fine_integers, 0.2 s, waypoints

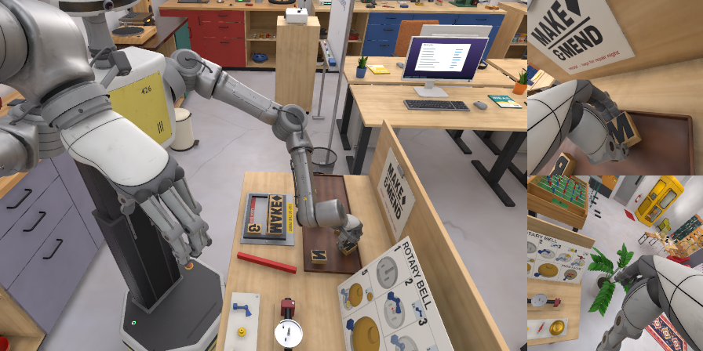R 597 -315 1483, 0 0 -100, 100 0 0, 104, tips 9 -10 133, 25 112 135, 7 113 135, -11 113 131. L 719 286 900, 0 0 -100, -35 -94 0, 46, tips 13 -18 134, 25 -80 135, 7 -80 135, -11 -44 66. Base. Camera 852 -476 1776, -42 66 -62, 84 54 0
59685,-31491,148341,-22185,-22203,15,10370,876,-996,13308,2490,11223,13493,654,11267,13535,-1140,11307,13135,71875,28614,89986,30916,-5543,-30,4578,1329,-1839,13407,2536,-8025,13549,662,-8048,13535,-1100,-4356,6574,0,0,0

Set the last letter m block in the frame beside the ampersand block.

59643,-31499,148358,-22193,-22217,7,10370,877,-993,13308,2491,11221,13493,655,11266,13535,-1140,11305,13136,70457,28273,92793,30846,-5958,-52,3105,1433,-3356,13198,2449,-7280,13443,648,-7295,13354,-1100,-4458,6275,11,-4,1
